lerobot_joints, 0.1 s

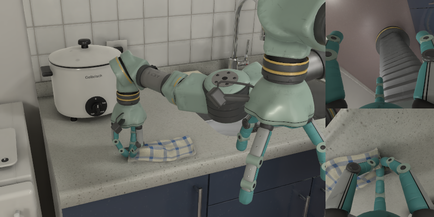R joints 74 1 80 66 72 113 145, 544 -490 867, 1 0 -100, 40 -91 1, 5, tips 0 -10 148, 8 5 149, -9 7 148. L joints 107 10 -92 95 -109 110 -41, 451 -21 1075, 0 0 -100, 0 -100 0, 142, tips 0 82 147, 71 -41 147, -71 -41 147. Torso joints 374. Camera 784 371 1398, -33 -85 -41, -93 37 0
{"right_j1.pos": 74.0, "right_j2.pos": 0.6, "right_j3.pos": 79.6, "right_j4.pos": 65.9, "right_j5.pos": 72.5, "right_j6.pos": 112.9, "right_j7.pos": 144.6, "right_grip.pos": 3, "right_thumb_x.pos": 0.0, "right_thumb_y.pos": -9.6, "right_thumb_z.pos": 147.7, "right_index_x.pos": 8.4, "right_index_y.pos": 5.1, "right_index_z.pos": 148.9, "right_middle_x.pos": -9.4, "right_middle_y.pos": 6.5, "right_middle_z.pos": 147.7, "left_j1.pos": 107.1, "left_j2.pos": 10.3, "left_j3.pos": -91.5, "left_j4.pos": 94.6, "left_j5.pos": -108.8, "left_j6.pos": 109.8, "left_j7.pos": -41.4, "left_grip.pos": 100, "left_thumb_x.pos": 0.0, "left_thumb_y.pos": 82.0, "left_thumb_z.pos": 146.6, "left_index_x.pos": 71.1, "left_index_y.pos": -41.0, "left_index_z.pos": 146.5, "left_middle_x.pos": -71.1, "left_middle_y.pos": -41.0, "left_middle_z.pos": 146.5, "t1.pos": 373.5}

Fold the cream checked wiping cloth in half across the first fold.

{"right_j1.pos": 75.5, "right_j2.pos": -4.3, "right_j3.pos": 81.6, "right_j4.pos": 81.8, "right_j5.pos": 76.1, "right_j6.pos": 112.5, "right_j7.pos": 134.6, "right_grip.pos": 0, "right_thumb_x.pos": 0.0, "right_thumb_y.pos": 4.4, "right_thumb_z.pos": 140.7, "right_index_x.pos": -9.6, "right_index_y.pos": -5.9, "right_index_z.pos": 136.9, "right_middle_x.pos": 6.6, "right_middle_y.pos": -3.5, "right_middle_z.pos": 137.7, "left_j1.pos": 107.1, "left_j2.pos": 10.4, "left_j3.pos": -91.5, "left_j4.pos": 94.8, "left_j5.pos": -108.8, "left_j6.pos": 109.8, "left_j7.pos": -41.3, "left_grip.pos": 100, "left_thumb_x.pos": 0.0, "left_thumb_y.pos": 82.0, "left_thumb_z.pos": 146.6, "left_index_x.pos": 71.1, "left_index_y.pos": -41.0, "left_index_z.pos": 146.5, "left_middle_x.pos": -71.1, "left_middle_y.pos": -41.0, "left_middle_z.pos": 146.5, "t1.pos": 373.4}
